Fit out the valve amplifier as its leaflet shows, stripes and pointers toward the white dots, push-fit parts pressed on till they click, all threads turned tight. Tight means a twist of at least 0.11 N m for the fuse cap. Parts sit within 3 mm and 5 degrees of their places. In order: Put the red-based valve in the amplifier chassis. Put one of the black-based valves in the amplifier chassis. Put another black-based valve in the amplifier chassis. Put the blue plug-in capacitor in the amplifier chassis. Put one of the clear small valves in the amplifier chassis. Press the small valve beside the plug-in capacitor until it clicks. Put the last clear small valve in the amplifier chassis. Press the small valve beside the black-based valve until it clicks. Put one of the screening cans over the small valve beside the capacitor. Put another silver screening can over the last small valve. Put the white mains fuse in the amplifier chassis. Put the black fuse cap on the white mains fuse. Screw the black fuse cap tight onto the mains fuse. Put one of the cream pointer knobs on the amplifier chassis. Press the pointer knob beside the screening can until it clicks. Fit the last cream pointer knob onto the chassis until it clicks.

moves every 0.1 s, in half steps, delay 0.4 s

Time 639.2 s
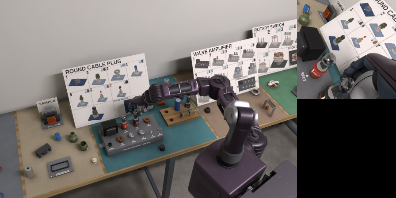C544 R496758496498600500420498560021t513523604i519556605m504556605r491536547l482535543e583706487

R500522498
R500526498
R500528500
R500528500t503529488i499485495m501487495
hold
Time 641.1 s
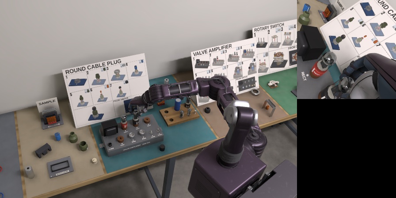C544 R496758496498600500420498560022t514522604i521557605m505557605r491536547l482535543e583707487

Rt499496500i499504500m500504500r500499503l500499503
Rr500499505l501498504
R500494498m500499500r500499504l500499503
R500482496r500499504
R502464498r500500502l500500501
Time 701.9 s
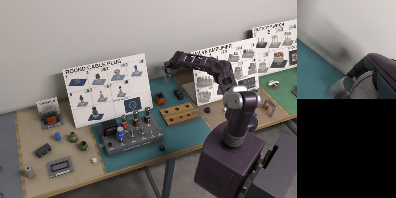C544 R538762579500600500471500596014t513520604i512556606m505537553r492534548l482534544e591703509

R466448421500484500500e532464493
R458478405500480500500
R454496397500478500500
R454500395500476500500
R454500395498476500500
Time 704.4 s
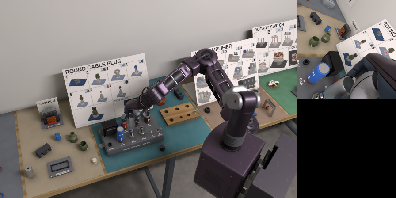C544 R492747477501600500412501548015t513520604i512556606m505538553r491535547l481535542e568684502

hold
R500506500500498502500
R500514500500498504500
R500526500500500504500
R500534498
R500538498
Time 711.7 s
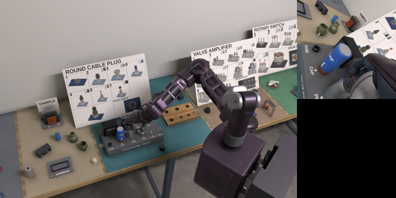C544 R491767477498600500412498547025t513513604i513565606m505536558r491535550l481534546e564697503

Rl501500501
Rl501500501
R500494496r500500501l501500501
R500484496l500500501
R500466498r500499501l500500501
R498448498l500500501
R490432510504504506500t500497500i500503500
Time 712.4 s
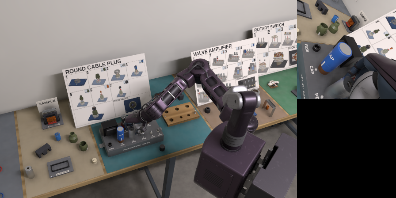C544 R491767477498600500412498547024t513514604i512565605m505536562r491534555l482533548e564698503

R477426528508508516500e518466502
R465424545511510526500e518474502
R457424551513512530500e514482502
R459432549513512528500e508488500
R465444541510512524500e504492500
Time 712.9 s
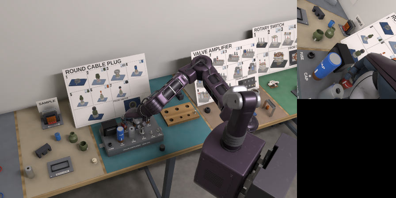C544 R490757478497600502412496548025t513514604i512565605m505536562r491534556l482533550e566692503

R475456531510508518500
R482470520506506512500
R490482512504504508500
hold
hold
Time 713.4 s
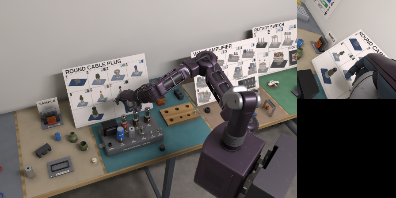C544 R480739491475596513421472555028t513511604i512568605m505536562r491534556l482533550e569687503

R500500496
hold
hold
hold
B501503502
B503511507
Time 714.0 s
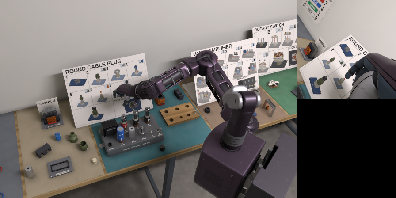C544 R477735494469594517425465556028t513511604i512568605m505536562r491534556l482533550e569687503

B506523514
B509535521
B511546527
B512553531
B513559535
B514561536
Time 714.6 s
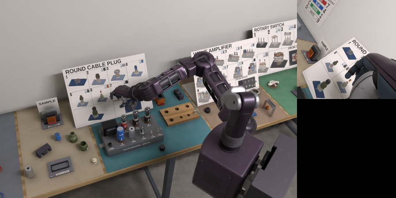C544 R472734489469594516424465555028t513511604i512568605m505536562r491534556l482533550e562687500

B515562537
B514559535
B513554533
B511547529
B509538523
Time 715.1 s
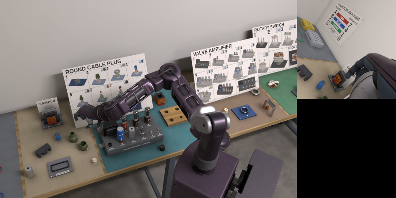C544 R437735455467594512418466545028t513511604i512568605m505536562r491534556l482533550e525687477

B506526516
B504514509
hold
hold
hold
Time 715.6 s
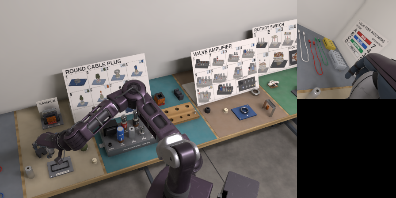C544 R407735419466594508413466535028t513511604i512568605m505536562r491534556l482533550e494687452

hold
hold
hold
hold
hold
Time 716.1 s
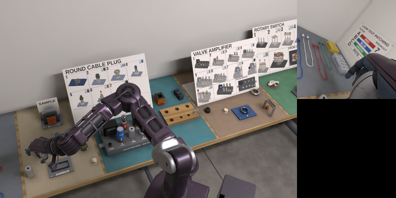C544 R405735415466594507412465534028t513511604i512568605m505536562r491534556l482533550e490687448

R498506498500500498500
R494514496498502494500
R486528498496504488500
R480540498496506484500
R474556501494508480500
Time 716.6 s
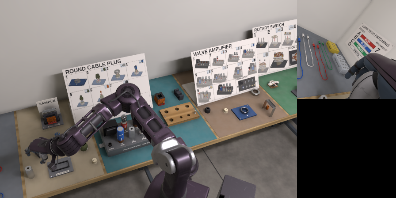C544 R404735415466594508412466534028t513511604i512568605m505536562r491534556l482533550e490687448

R468570501494510478500
R462582503494512478500e453536463
R460586507496510482500e453538459
R460578523498508490500
R465564541500506494500
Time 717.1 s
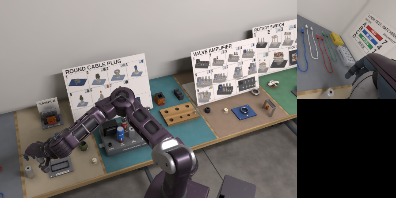C544 R400744415477597505411477538028t513511604i512568605m505536562r491534556l482533550e484690445

R473542551500504498500
R479524546
R487512536
R490506522
R496502510
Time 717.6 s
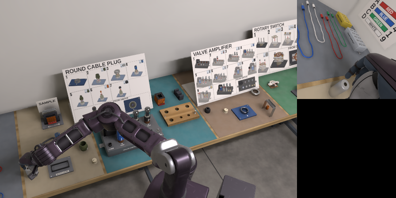C544 R391764420492600502412492546028t513511604i512568605m505536562r491534556l482533550e474701436

hold
hold
hold
hold
hold
